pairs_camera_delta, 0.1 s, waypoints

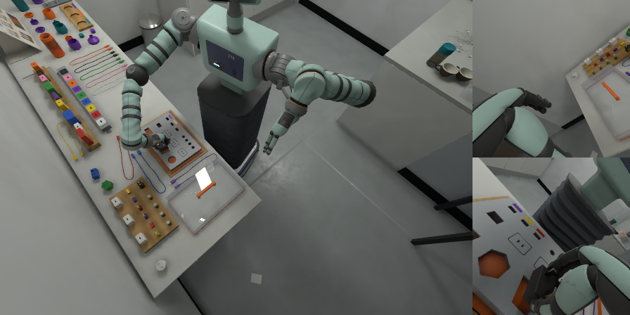R -365 -60 1059, -6 44 90, 75 -58 33, 34, tips 13 15 105, 19 61 106, 5 61 105. L 122 -57 697, -6 44 90, 55 -74 40, 81, tips 13 10 103, 18 -89 104, 3 -90 105. Base. Camera 1019, 6 -44 -90

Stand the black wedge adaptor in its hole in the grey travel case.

R: position x=+0 y=+5 z=+8 rotation rx=-0.1 ry=-0.4 rz=+0.3 grip=-14 thumb thumb_x=+2 thumb_y=+28 thumb_z=-8 index index_x=-1 index_y=-15 index_z=-3 middle middle_x=+0 middle_y=-14 middle_z=-5 | L: position x=+0 y=+0 z=+0 rotation rx=+0.1 ry=+0.1 rz=+0.0 | base forward=+0 left=+0 turn_left=+0.0
